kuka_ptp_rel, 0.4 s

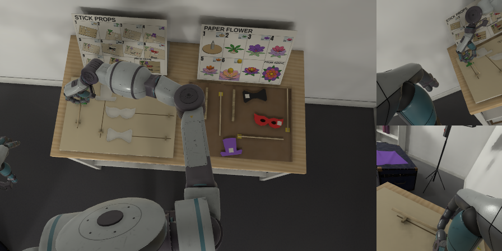R joints 98 7 -94 70 105 -48 -25, 691 263 53, -22 4 -98, 16 99 0, 0, tips 24 47 133, 28 66 136, 9 54 86. L joints 67 124 -59 144 70 -35 44, 403 465 271, 0 0 -100, -100 0 0, 119, tips 21 14 152, 30 -130 154, 6 -130 154. Torso joints 480. Base. Camera 162 -167 1504, 23 -4 -97, -13 -99 1

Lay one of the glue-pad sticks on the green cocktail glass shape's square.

R: PTP_REL {A1 -1.14, A2 -1.29, A3 -0.28, A4 -1.76, A5 -1.36, A6 1.31, A7 0.91}
L: PTP_REL {A1 -0.01, A2 0.08, A3 -0.14, A4 -0.08, A5 0.08, A6 0.20, A7 -0.17}
